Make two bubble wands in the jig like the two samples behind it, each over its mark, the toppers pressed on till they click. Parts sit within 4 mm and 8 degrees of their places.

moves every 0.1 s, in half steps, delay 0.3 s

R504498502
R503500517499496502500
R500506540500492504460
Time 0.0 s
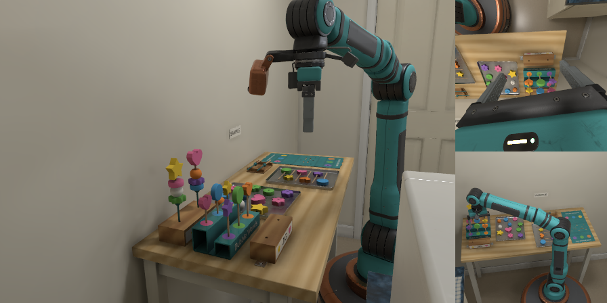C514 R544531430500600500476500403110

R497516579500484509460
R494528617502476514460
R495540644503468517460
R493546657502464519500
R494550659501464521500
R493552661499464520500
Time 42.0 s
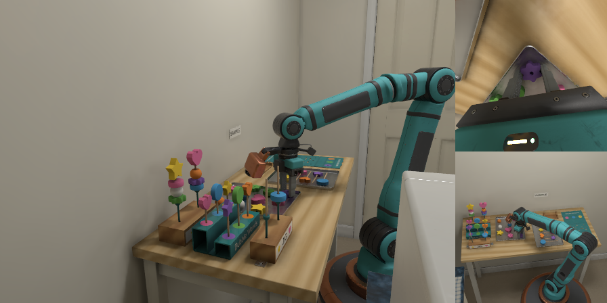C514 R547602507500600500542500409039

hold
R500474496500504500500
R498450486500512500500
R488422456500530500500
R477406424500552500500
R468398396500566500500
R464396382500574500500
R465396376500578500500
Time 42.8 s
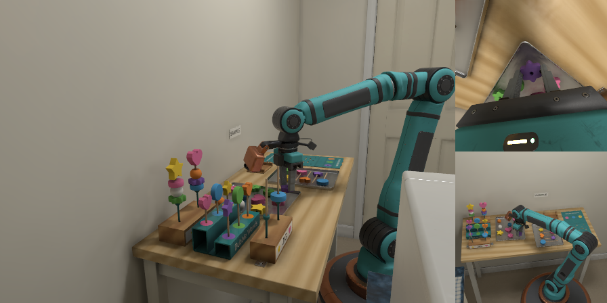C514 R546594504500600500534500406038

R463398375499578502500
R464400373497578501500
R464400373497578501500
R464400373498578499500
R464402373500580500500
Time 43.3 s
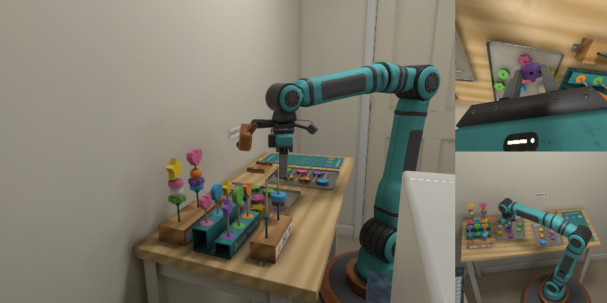C514 R538575482499600501485501401038

R464402373500578500500
R464406378500576500500
R470420397498564499500
R478440422498548499500
R488462456498530499500
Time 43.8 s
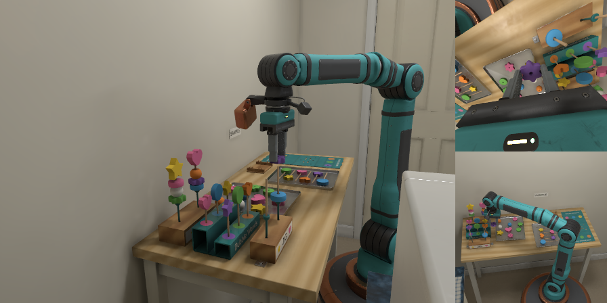C514 R530556457499600501438500422038

R496480480
hold
hold
R502498501
hold
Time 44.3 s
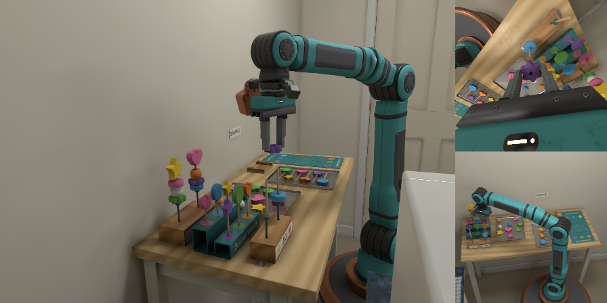C514 R526546445500600500419500441038

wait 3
R503496504
hold
hold
R510510494
R516522485
R519534478
R519538480
R513532486
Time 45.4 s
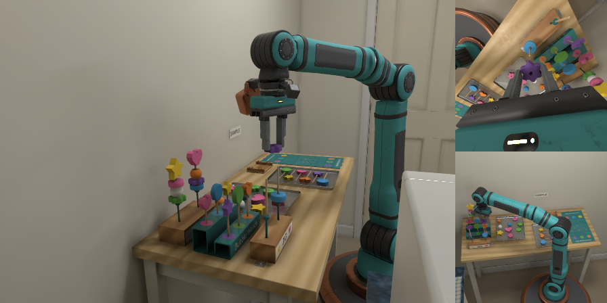C514 R526547445500600500419500442038

R510526494
R505518498
R503514499
R502512501
R504518502
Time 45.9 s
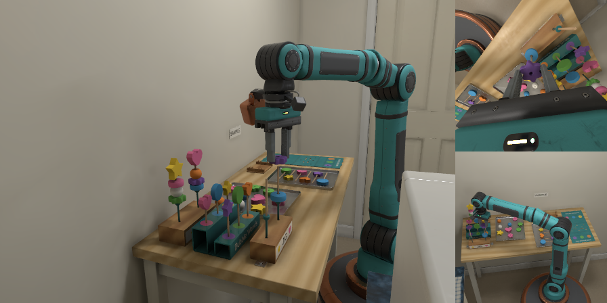C514 R529553441500600500419500442038

R504538502
R504560502
R502576501
R504582502
R503566504
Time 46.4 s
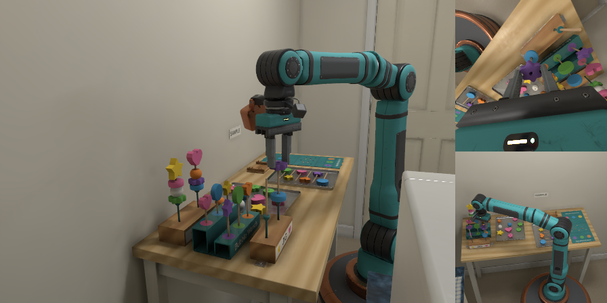C514 R529557441500600500419500442038

R503546504
hold
R502510501499500502514
hold
hold
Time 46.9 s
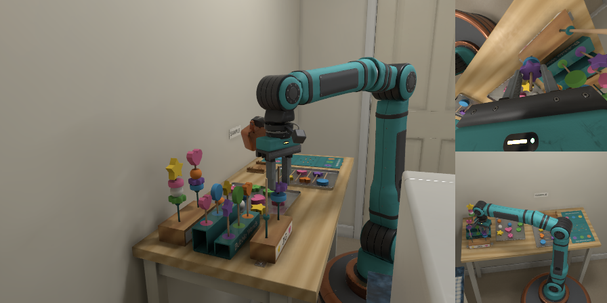C514 R529571441500600500419500442038

R502498501500500500500
hold
hold
R504472502
R499446506498504499500
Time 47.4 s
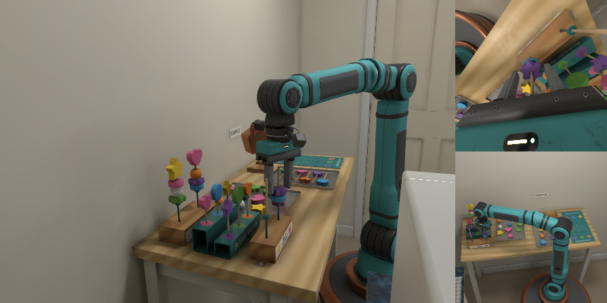C514 R529573441499600500419500442052

R477426533495524497500
R452426566487546494497
R426446597482564491500
R411470615479572492497
R403498622479574492500
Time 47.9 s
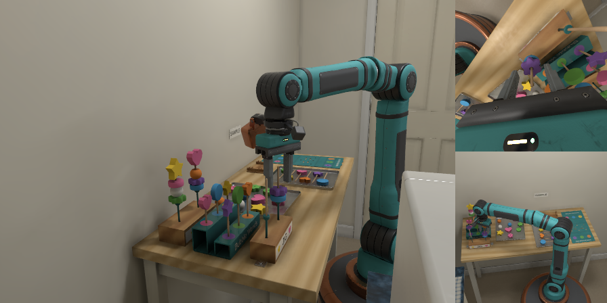C514 R528567442500600499417500444052

R400518625478574496500
R400538623479574498500
R401552621478576500500
R407572615479576503500
R414590605479572506497
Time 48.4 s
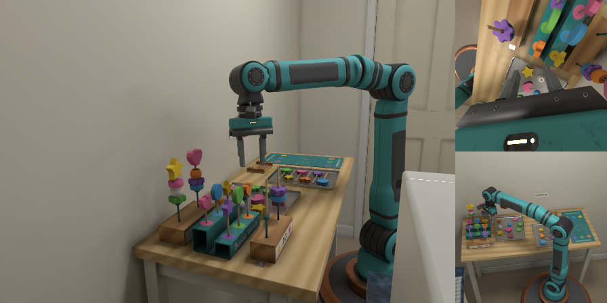C514 R512562462502599485401500486047

R428612589486556506500
R443626572491536505500
R463616549
R480594528
R494556513
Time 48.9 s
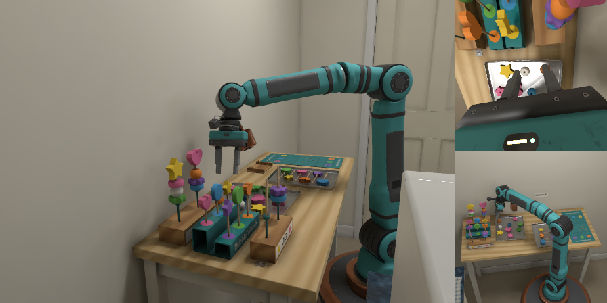C514 R494576484490596472406500533044

hold
hold
hold
hold
hold
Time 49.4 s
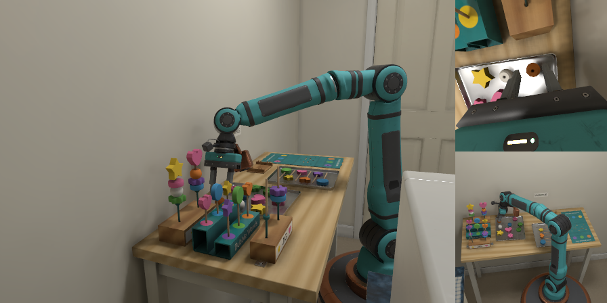C514 R489593490487595472409500540044

R502508501
R502520501
R502532501
R502536501
R504530502
R503520504
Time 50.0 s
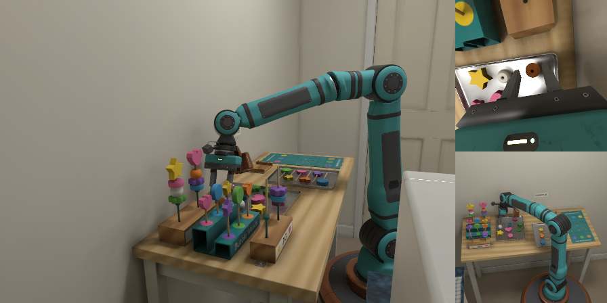C514 R489596490487595472409500540044

hold
R502502501
hold
R502498501500500500497
R502498501500500500496
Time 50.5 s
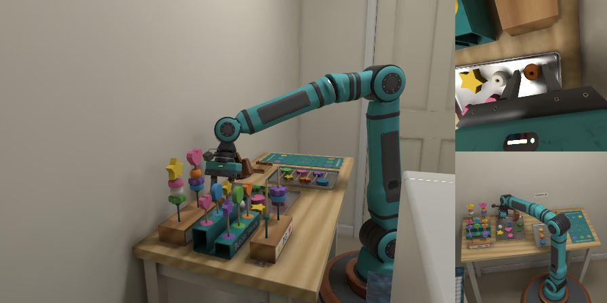C514 R489601490487595472409500540044

R502498501500500500497
R502498501
R502496501500500500497
hold
R502496501500500500497
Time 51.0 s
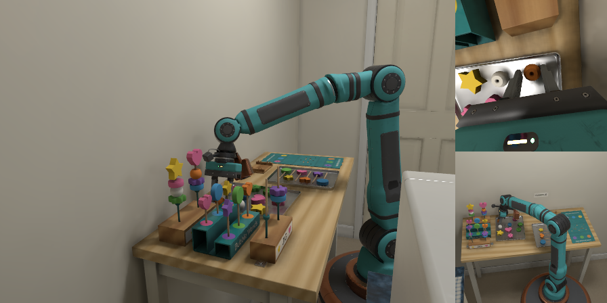C514 R489601490487595472409500540038

hold
R502498501500500500497
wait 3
R504472502
R504444500
R512402493500496500500
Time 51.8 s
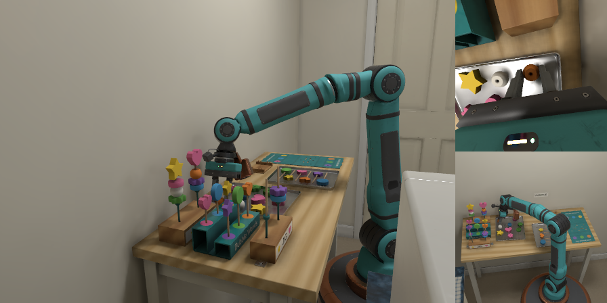C514 R489601490488595472409500540032

R523374480500494500500
R540360464500492500500
R555358447500490500500
R571368432500490500500
R580380421500490500500
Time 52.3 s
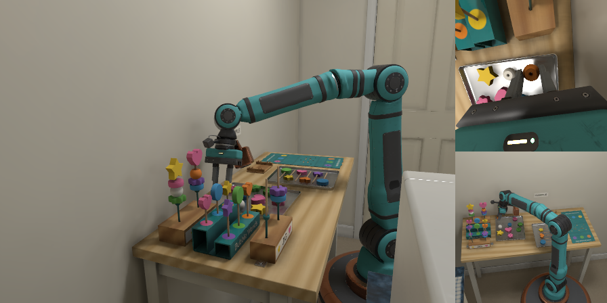C514 R491587489488595472408500539032

R591392413500490500500
R596402407498490499500
R603412403498490499500
R604420399498490499500
R609428395497490501500
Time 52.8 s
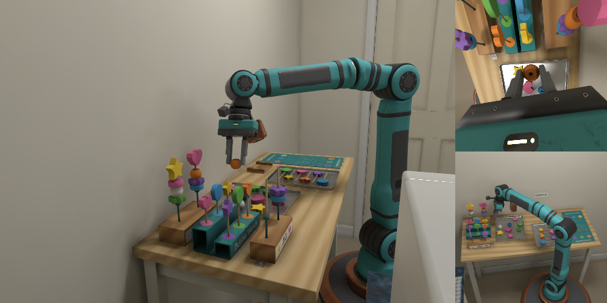C514 R504563475490595472406499533032

R608436397498492499500
R592450411498492499500
R570464434
R543480461
hold
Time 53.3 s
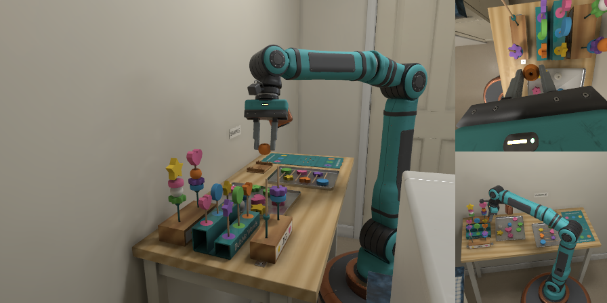C514 R524549455491595471404499527032

R510496494
hold
hold
hold
R499510484
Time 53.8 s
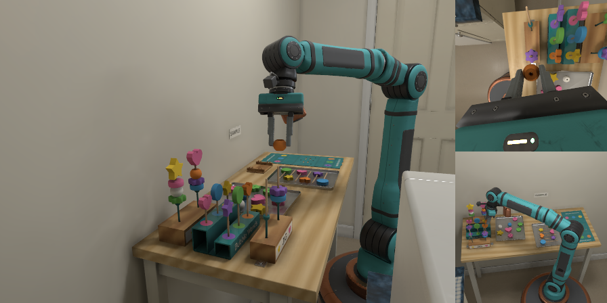C514 R531546448492595471403500526032

R495522469
R493534459
R492538461
R497532474499498502500
R498524486
R502518496
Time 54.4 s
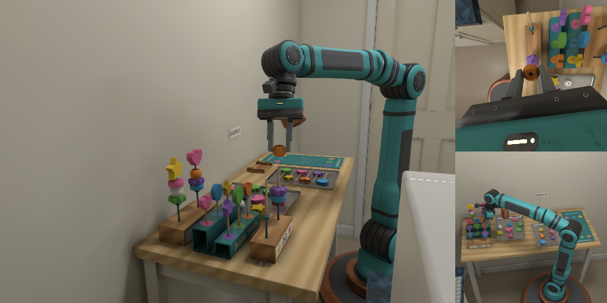C514 R530549443493595471403500525032

R503514499
R502514501
R502516501
R502528501
R504544502
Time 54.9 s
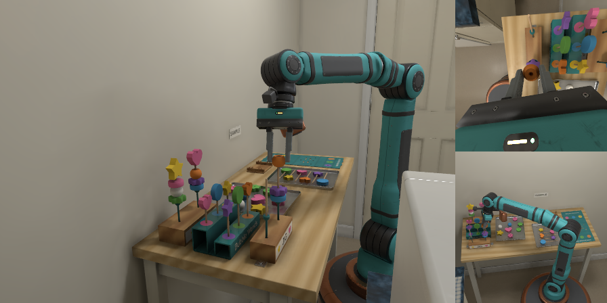C514 R529554440492595470403500525032

R504556502
R504558502
R504548502
R502534501
R502520501
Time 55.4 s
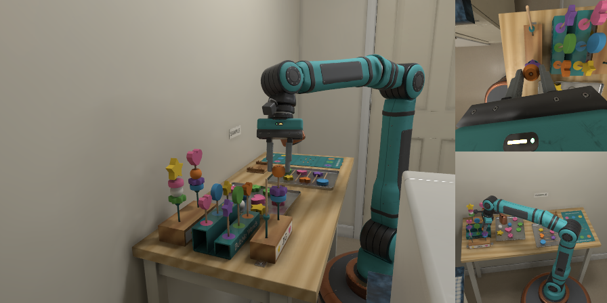C514 R529562440492595470403500525032

R502510501500500500514
hold
hold
hold
hold
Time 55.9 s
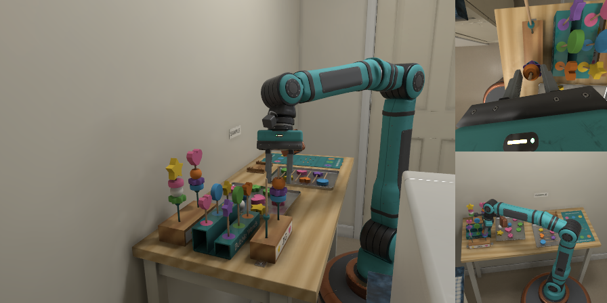C514 R529568440492595470403500525046

hold
R503474504
R502456510
R498462546504502500500
R491488587510504498505
R487520623512506497500
R483540641515506496500
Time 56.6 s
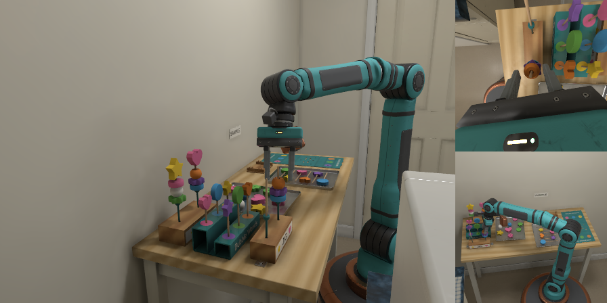C514 R529565441492595470403500525046

R484552648515506496500
R484556648515504496500
R484558648517504497500
R484558648518504495500
R484560648518506495500
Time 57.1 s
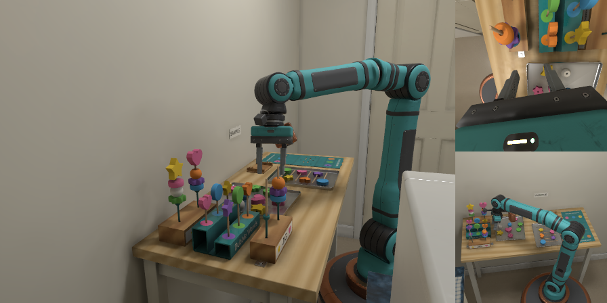C514 R526570464494597478404500528051

R484560648518506495500
R486560649518506495500
R484560648517506497500
R484560648518506495500
R485560642515506496500
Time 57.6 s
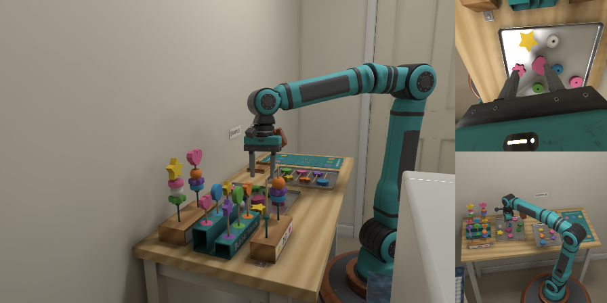C514 R523581492496599488405500531051

R489550619513504495500
R491538591511502496500
R495522556
hold
hold
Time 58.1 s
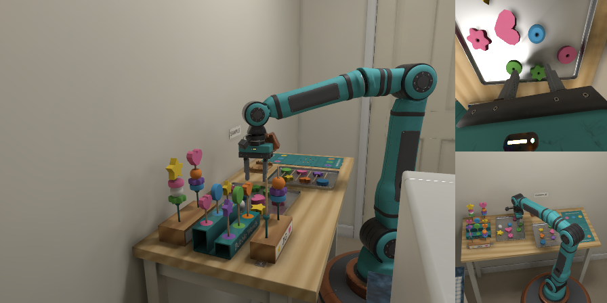C514 R521592518499600497406500534051

hold
hold
hold
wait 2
R501498498
hold
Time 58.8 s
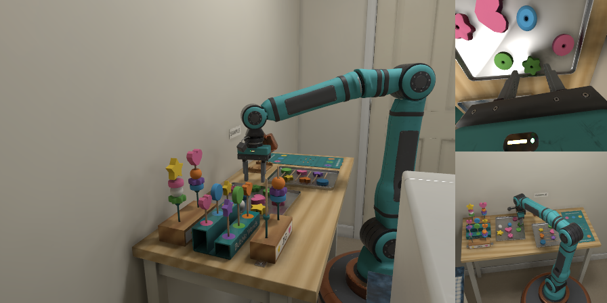C514 R520595523500600500406500534051

hold
R504508502
R504520502
R505532503
R504536502
R502530501
R502522501
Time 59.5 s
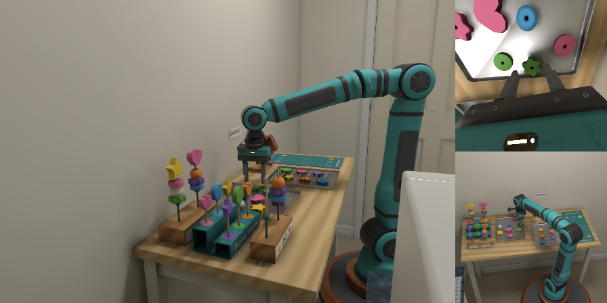C514 R520596523500600500406500534051

hold
hold
hold
R502498501502500501497
R502498501502500501496
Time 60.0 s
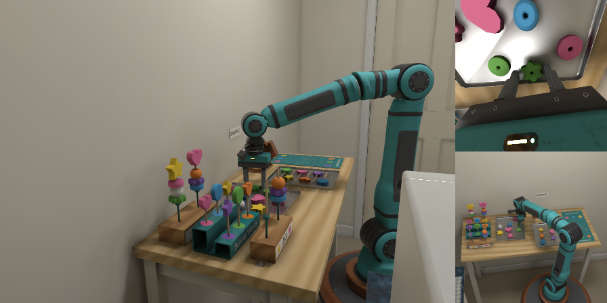C514 R520602523500600500406500534051

hold
hold
hold
hold
R503498499500500500497
hold
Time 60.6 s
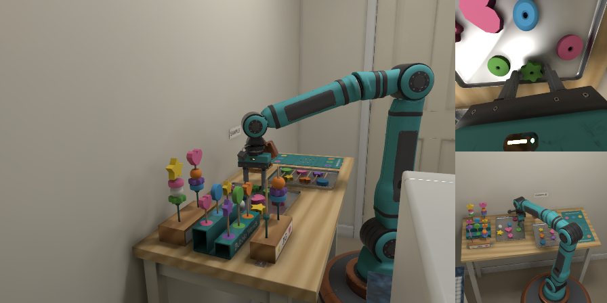C514 R520602523500600501406500534048

R503498499500500500497
hold
R502498501500500500497
hold
R502498501499500502497
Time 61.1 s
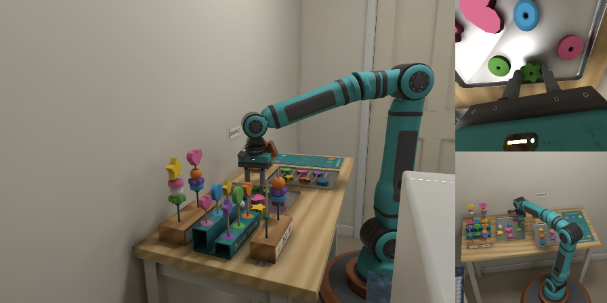C514 R520602523500600501406500534041

hold
hold
R502498501500500500500
hold
hold
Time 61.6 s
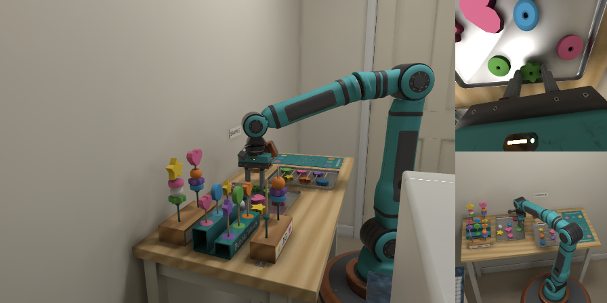C514 R520602523499600500406499534038

R502476496500498500500
R503452486500496500500
R500428453500486500500
R500416418500476500500
R499412388500468500500
R498412372500464500500
R498414368500462500500
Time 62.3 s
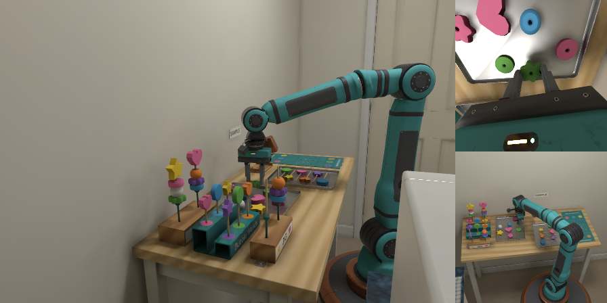C514 R520595520500600500405500531038

R497416365498462499500
R497418363498462499500
R498420361498462499500
R498420361497462501500
R498422361497462501500
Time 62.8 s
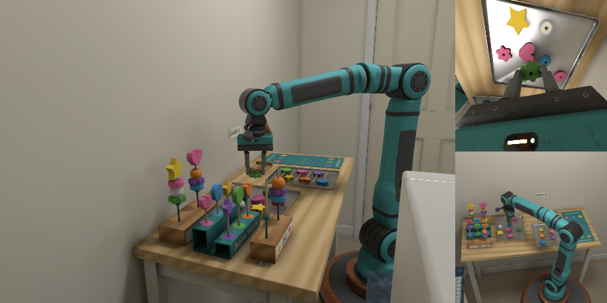C514 R519579496500600501400500507038

R498424361497462501500
R499424360498462499500
R499426360498462499500
R500428358498462499500
R498430357498462499500
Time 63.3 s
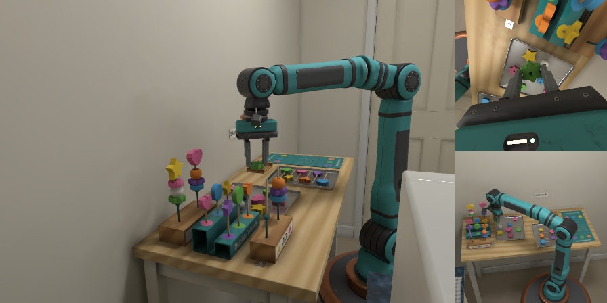C514 R518564469499600501402499482038

R498432357498462499500
R499438355498462499500
R498448357498464499500
R499470382499470502500
R500492413499476502500
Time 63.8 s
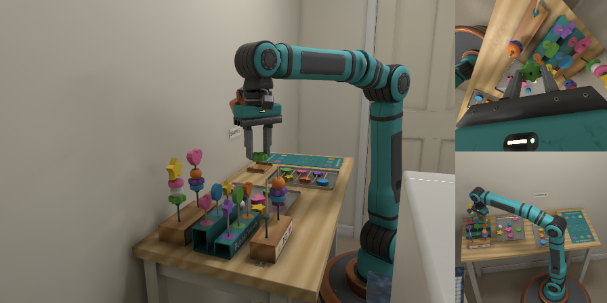C514 R517550442500600501409500458038

R501502452
hold
R503500495498498499500
hold
hold
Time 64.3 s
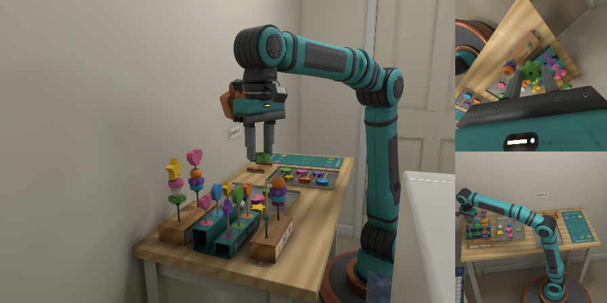C514 R516546422499600501418500443038

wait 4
R504496502
hold
hold
R511508492
R517522484
R520534477
R519536478
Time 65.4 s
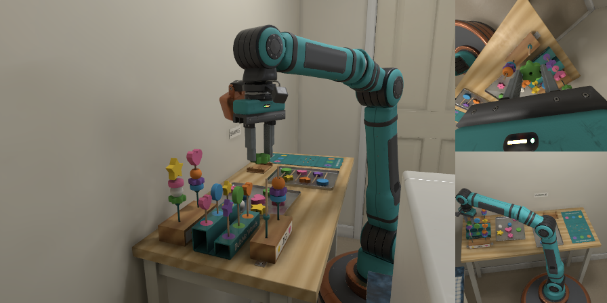C514 R516547422500600500418500442038

R513532486
R508524493
R506516496
R504514500
R504514500
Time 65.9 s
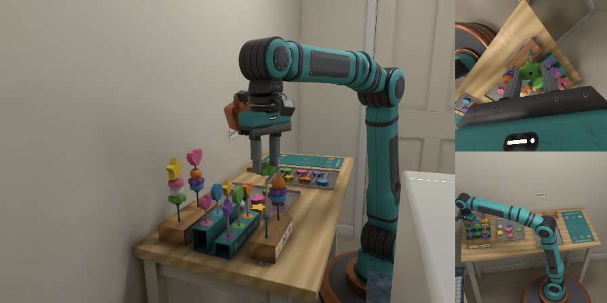C514 R518553418500600500418500442038

R504518502
R504532502
R503550504
R503566504
R501572503
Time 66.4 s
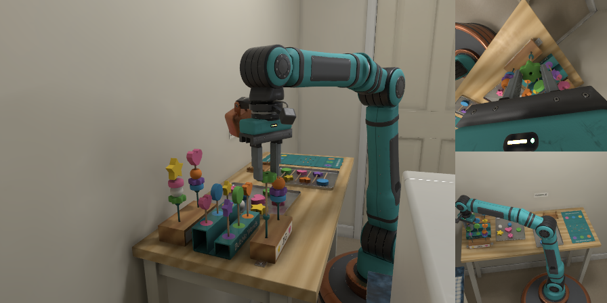C514 R519557418500600500418500442038

R503574504
R501572503
R501558503
R501542503
R504522502
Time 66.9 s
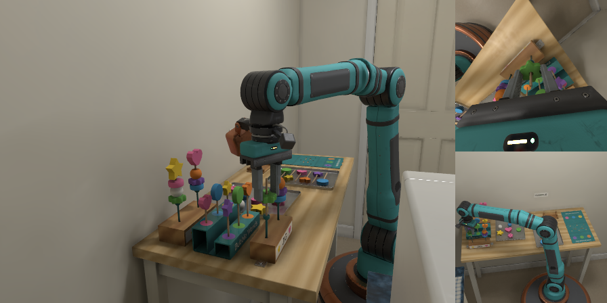C514 R519570418500600500418500442038

R504510502500500500514
hold
hold
hold
hold
